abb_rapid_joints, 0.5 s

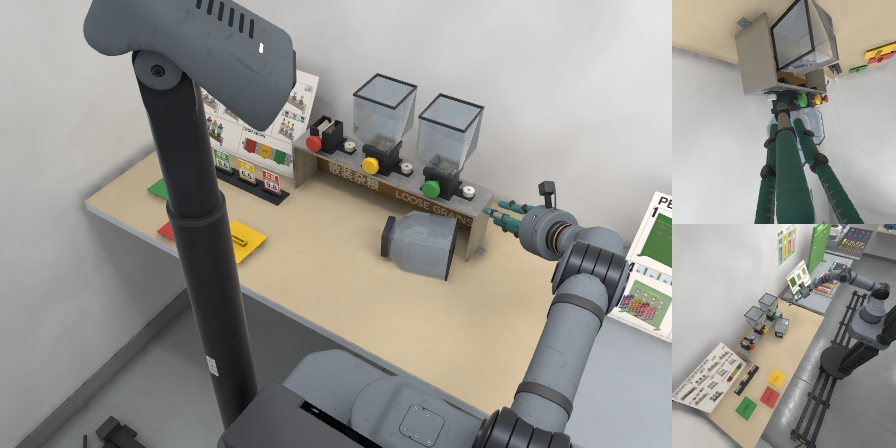R joints 85 -89 72 59 77 54 8, 697 102 235, 48 76 -44, -83 23 -51, 30. Torso joints 820. Base. Camera -333 -166 1164, 60 41 -69, 56 -83 -1
MoveAbsJ [85.3,-89.4,72.2,58.8,77.2,53.9,8.1], vmax, fine, tool0;
g_MoveTo 30.0;
Set_torso [819.7];
Set_base [0.0,0.0,0.0];

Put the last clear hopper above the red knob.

MoveAbsJ [85.1,-89.1,71.6,59.4,77.2,53.8,8.3], vmax, fine, tool0;
Set_torso [780.1];
Set_base [0.0,0.1,0.0];
